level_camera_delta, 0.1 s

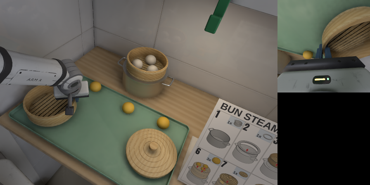R -179 586 498, -10 92 38, -97 0 -25, 6. Camera 1432, 9 72 69, 99 -13 0

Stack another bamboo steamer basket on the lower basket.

R500500500500500500494
